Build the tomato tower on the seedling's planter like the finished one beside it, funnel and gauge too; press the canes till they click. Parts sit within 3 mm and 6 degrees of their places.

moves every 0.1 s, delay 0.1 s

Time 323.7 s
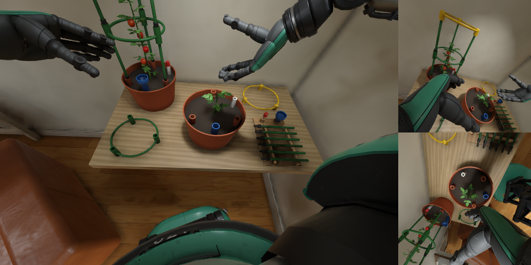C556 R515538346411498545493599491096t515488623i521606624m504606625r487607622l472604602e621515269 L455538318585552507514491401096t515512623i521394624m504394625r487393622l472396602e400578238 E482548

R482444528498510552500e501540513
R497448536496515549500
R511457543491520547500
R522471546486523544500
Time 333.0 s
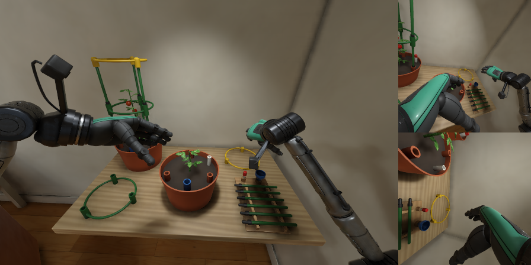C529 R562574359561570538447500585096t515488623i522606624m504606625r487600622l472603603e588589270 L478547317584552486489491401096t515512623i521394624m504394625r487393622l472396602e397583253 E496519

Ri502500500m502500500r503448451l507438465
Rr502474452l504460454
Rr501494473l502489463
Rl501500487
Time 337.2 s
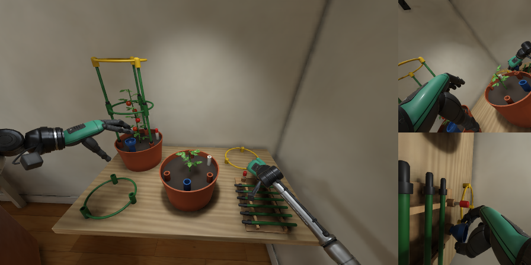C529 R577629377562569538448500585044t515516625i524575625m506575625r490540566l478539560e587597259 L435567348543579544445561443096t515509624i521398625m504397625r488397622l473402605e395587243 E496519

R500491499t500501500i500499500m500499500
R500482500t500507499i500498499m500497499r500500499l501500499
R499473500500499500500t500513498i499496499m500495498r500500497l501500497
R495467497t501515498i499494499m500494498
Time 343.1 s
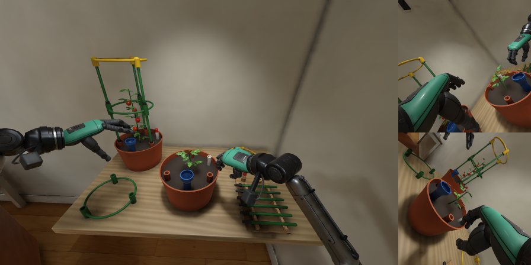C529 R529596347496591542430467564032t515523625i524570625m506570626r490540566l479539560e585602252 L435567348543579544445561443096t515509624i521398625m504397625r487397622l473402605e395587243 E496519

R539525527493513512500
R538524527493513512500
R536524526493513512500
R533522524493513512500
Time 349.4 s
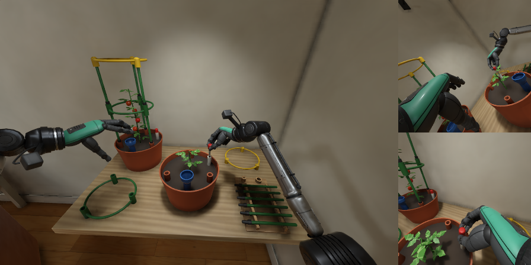C529 R514588376440580505500495600011t515533624i523559625m506559625r490543556l478542550e568590277 L435567348543579544445561443096t515509624i521398625m504397625r488397622l473402605e395587243 E496519

R500507500
R500505500
hold
hold
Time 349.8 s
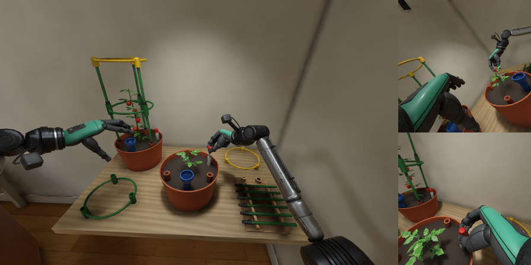C529 R514591376440580505500494600011t515533624i523559625m506559625r490543556l478542550e568591277 L435567348543579544445561443096t515509624i521398625m504397625r488397622l473402605e395587243 E496519

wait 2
R500510499
R500519499t500509498i500496499m500495498
R500519500t500503499i500499499m500498499
R500511500t500499500i500501500m500501500
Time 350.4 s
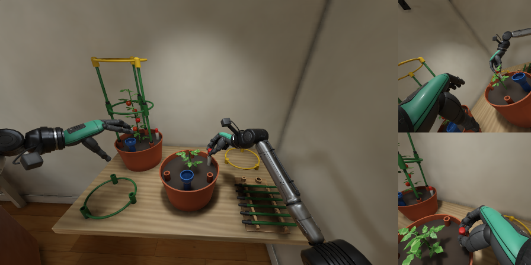C529 R514596376441580505500494600012t515532625i524559625m506559625r490543556l478542550e568593275 L435567348543579544445561443096t515509624i521398625m504397625r488397622l473402605e395587243 E496519

R500505500t500499500i500502500
Rt500499500i500502500m500502500
R504495499t500498500i500503500m500503500
R510488499t500494500i500505500m500507500r500499501l500499501
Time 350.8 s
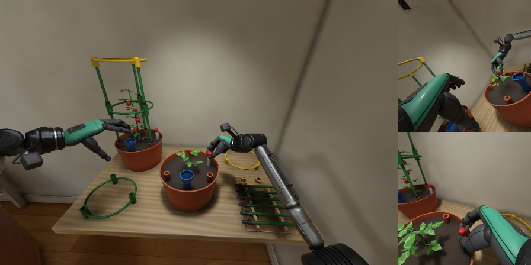C529 R514598376440580505500494600016t515531625i524562625m506561626r490543556l478542550e568593274 L435567348543579544445561443096t515509624i521398625m504397625r488397622l473402605e395587243 E496519

R516482497t500493500i500508500m500509500r500499502l501497503
R522481494t500500499i500501500m500501500r500498506l500499504
R530487487502501498500t500503500r500499504l501498504
R537497479503501497500r500497504l501500505
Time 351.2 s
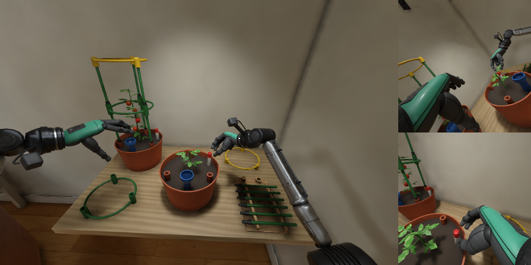C529 R523591374441580506501494600026t515526624i524567625m506567626r490541560l478540554e574593273 L435567348543579544445561443096t515509624i521398625m504397625r488397622l473402605e395587243 E496519

R540506473503501496500r500499505
R541511470504502496500l500500503
R540515469505502495500l500500502
R539517468505502494500r500500502
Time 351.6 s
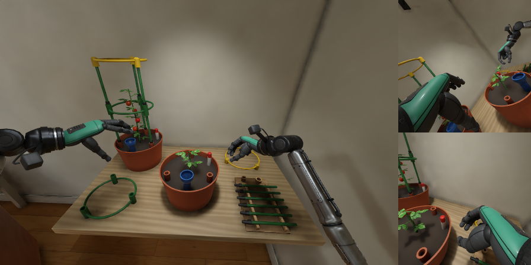C529 R540594362446583513503487599020t515529625i524565625m506564626r490540565l479539558e586599258 L435567348543579544445561443096t515509624i521398625m504397625r488397622l473402605e395587243 E496519

R538518469506503493500r500500501
R538519469507503492500
R537520468508504491500
R536520468509504490500
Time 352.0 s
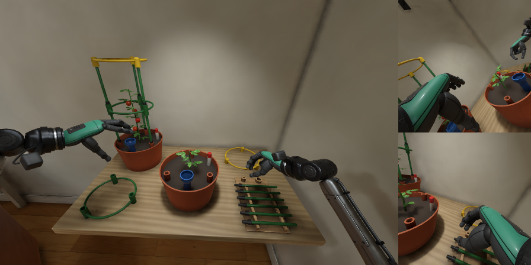C529 R555601351455587522506478597020t515529625i524565625m506564626r490540566l478539559e593601242 L435567348543579544445561443096t515509624i521398625m504397625r488397622l473402605e395587243 E496519

R535521468510505488500
R535522468511505487500
R533524466512505488500e489498439
R530526465512505488500
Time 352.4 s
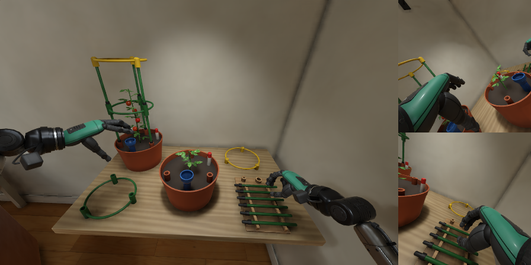C529 R573611336475588540507460591020t515529625i524565625m506564626r490540566l478539559e594602210 L435567348543579544445561443096t515509624i521398625m504397625r487397622l473402605e395587243 E496519

R525529465512506487500
R521530467511506487500
R514527471510505489500
R508523477509504491500
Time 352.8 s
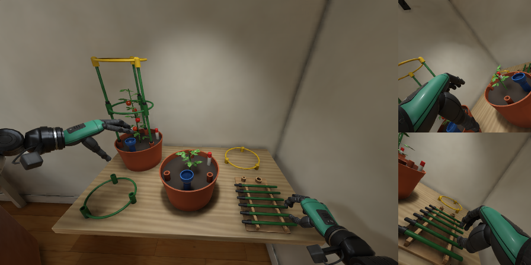C529 R584623321495582556505444583020t515529625i524565625m506564626r490540566l478539559e585597188 L435567348543579544445561443096t515509624i521398625m504397625r487397622l473402605e395587243 E496519

R503516485506503494500
R501510491503502496500
hold
hold
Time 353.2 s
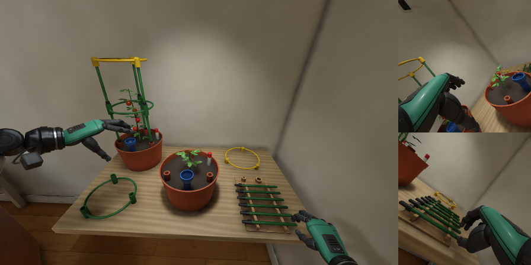C529 R586629316504578563503437578020t515529625i524565625m506564626r490540566l478539559e580596183 L435567348543579544445561443096t515509624i521398625m504397625r487397622l473402605e395587243 E496519

hold
hold
hold
R500504504
R500509508
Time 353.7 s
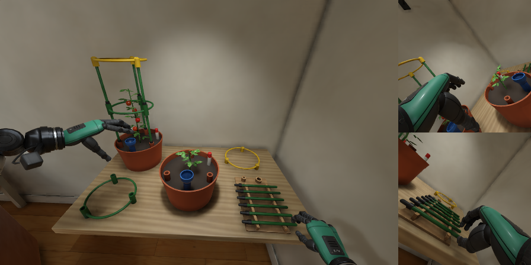C529 R586630316504578563503437578020t515529625i524565625m506564626r490540566l478539559e580597184 L435567348543579544445561443096t515509624i521398625m504397625r488397622l473402605e395587243 E496519

R501515512501500501500
R501517514t500504500i500498500m500497500
R501514511500500500500t500506500i500496500m500494500
R500509507t500506500i500496500
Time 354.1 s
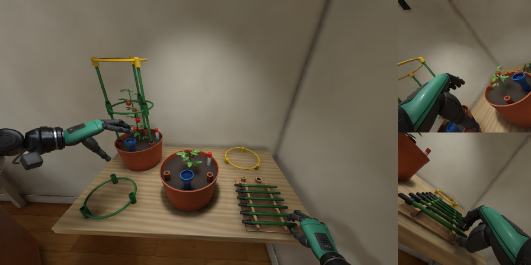C529 R586636322503577563503437577015t515532625i524563625m506562626r490540566l478539559e580600189 L435567348543579544445561443096t515509624i521398625m504397625r488397622l473402605e395587243 E496519

R500504503t500506500i500495500m500494500
Rt500501500i500495500m500494500
Ri500495500m500499499
Rt500502499i500499500m500497499
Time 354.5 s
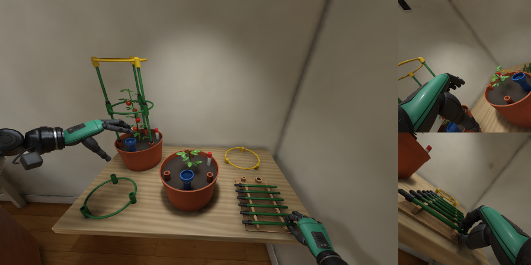C529 R587637322503577563503437577008t515535625i524558626m507558627r490540566l478539559e581601191 L435567348543579544445561443096t515509624i521398625m504397625r488397622l473402605e395587243 E496519

R500499500t500508498i499499499m500496498r500500499
R500492500t501512496i499497498m499493497r500500497l500500498
R500483501t501515495i499494498m499492496l501500497
R498473503501500499500r500500497
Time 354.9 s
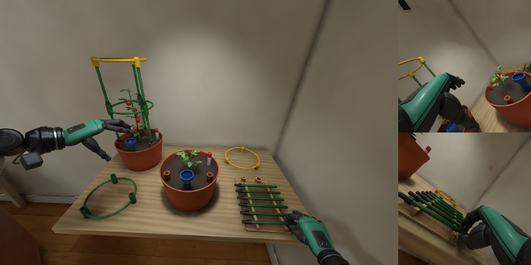C529 R587633323503577563503437577006t515537624i524558625m506557626r490540564l478539557e580601190 L435567348543579544445561443096t515509624i521398625m504397625r488397622l473402605e395587243 E496519

R495465506501499496500i499494498r500500497l501501498
R489459513503497492500r500500497l501501498
R484458521505495489500r500500497l500500498
R481459528505494486500r500500497l500500498
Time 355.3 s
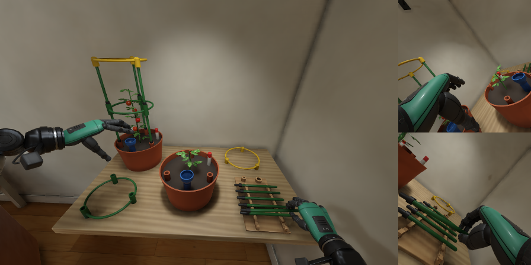C529 R582617328509574567493434574006t515537624i524558625m506557626r490540560l479540555e579603194 L435567348543579544445561443096t515509624i521398625m504397625r487397622l473402605e395587243 E496519

R481460532506493484500
R480461534507492484500r500501498l500501498
R481463535507493483500
R482464536506493483500
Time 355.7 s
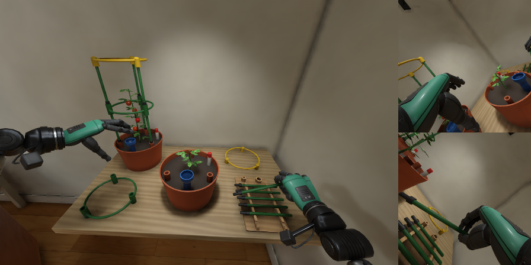C529 R574600343519564574469432566006t515537624i524558625m506557626r490540558l479541553e584607211 L435567348543579544445561443096t515509624i521398625m504397625r488397622l473402605e395587243 E496519

R481464537506493484500m500493497r500501499l500501498
R481465537506492484500
R480465536507492483500
R479466535507493483500r499501499
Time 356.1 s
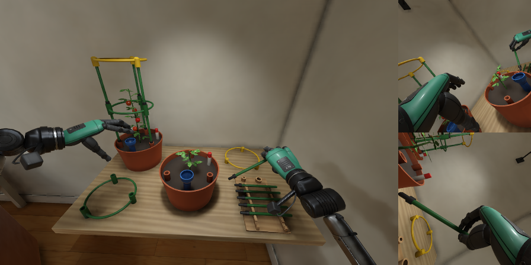C529 R566584360525551582446437556006t515537624i524558625m507557626r490541557l478542551e592604232 L435567348543579544445561443096t515509624i521398625m504397625r488397622l473402605e395587243 E496519

R476467535507493483500
R473468533507492484500
R470469531506492484500
R465471528506492483500
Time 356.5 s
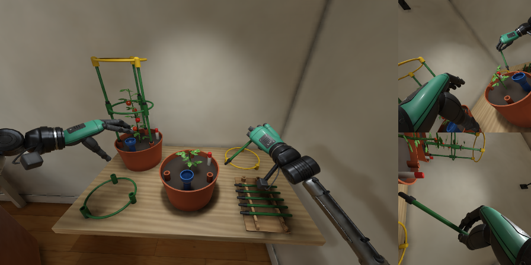C529 R555569375528536589426449544006t515537624i524558625m507557626r490542556l478542551e595596253 L435567348543579544445561443096t515509624i521398625m504397625r487397622l473402605e395587243 E496519

R461474525506492483500
R457477521506492484500
R453480518506492484500
R449484514506492485500
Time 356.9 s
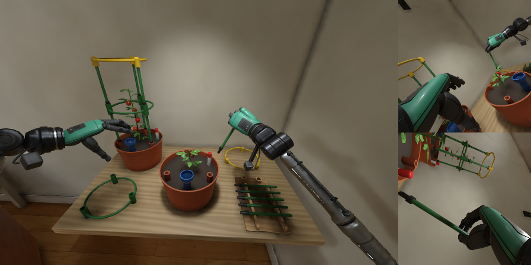C529 R537558385526521594411467532006t515537624i524558625m507557626r490542556l478542551e592587269 L435567348543579544445561443096t515509624i521398625m504397625r488397622l473402605e395587243 E496519

R447487510506492485500
R445491506506493486500e475491523
R445494503505493487500e472493521
R444498500504493487500e472493518
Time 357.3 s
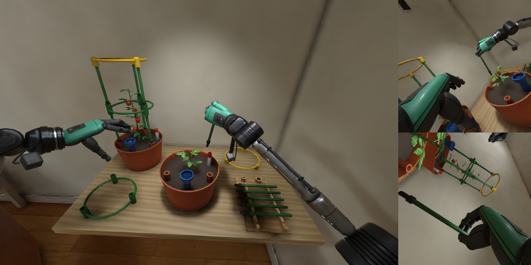C529 R514553388520508598403485521006t515537624i524558625m507557626r490542556l478542551e581582280 L435567348543579544445561443096t515509624i521398625m504397625r488397622l473402605e395587243 E496519

R447501499504494488500e474493515
R456505497504495491500e477496510
R467508497503496493500
R482510498
